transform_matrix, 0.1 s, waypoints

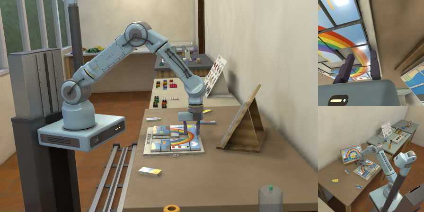R 615 88 30, 4 -7 -100, 91 42 0, 41. Base. Camera 1148 -1311 532, -44 86 -25, 90 44 -4
matrix: -0.422 0.906 0.036 0.615 0.903 0.424 -0.074 0.088 -0.082 0.001 -0.997 0.030; gripper: 0.041
base: 0.000 0.000 0.000

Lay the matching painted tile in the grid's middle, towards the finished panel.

matrix: -0.429 0.903 0.035 0.606 0.900 0.431 -0.071 0.094 -0.079 0.001 -0.997 0.055
